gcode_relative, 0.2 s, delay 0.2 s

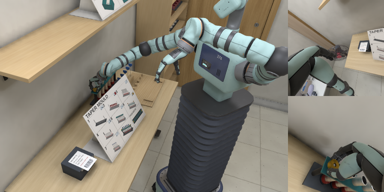R 533 -478 129, 0 1 -100, 47 -88 -1, 20, tips 12 24 104, 21 55 105, 6 58 105. L 440 114 551, 0 0 -100, -100 0 0, 81, tips 13 10 103, 18 -89 104, 3 -90 105. Base. Camera 949 742 1067, -43 -67 -61, -86 51 5

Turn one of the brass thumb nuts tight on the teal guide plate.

T1 G91 G1 X-0.6 Y0.5 Z0.8 A-0.5 B0.1 C-1.0 S8.1
T1 M100 (thumb) -2.5 -12.8 4.0
T1 M100 (index) 1.9 6.0 1.9
T1 M100 (middle) 1.6 6.9 2.0
T2 G91 G1 X0.3 Y0.5 Z-0.1
M100 (base) 0.0 -0.1 0.0
